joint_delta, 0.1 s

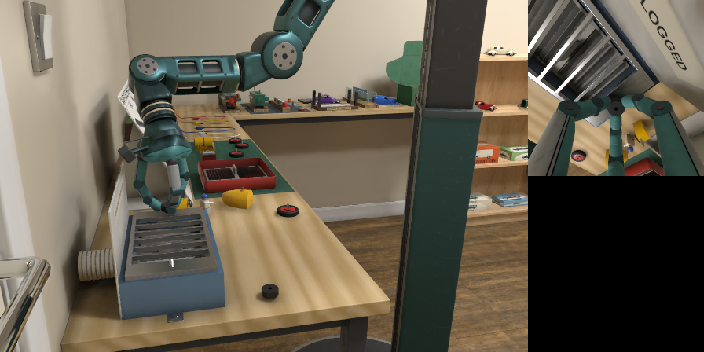R joints -35 26 64 39 -97 83, 394 300 87, 0 -1 -100, 70 -71 0, 20, tips 0 -17 151, 16 9 151, -16 9 152. Torso joints 809. Base. Camera 20 1047 401, 23 -92 -30, -97 -24 0

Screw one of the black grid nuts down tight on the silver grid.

R497432610488649741485t500510495i487491492m513491493 B500500500
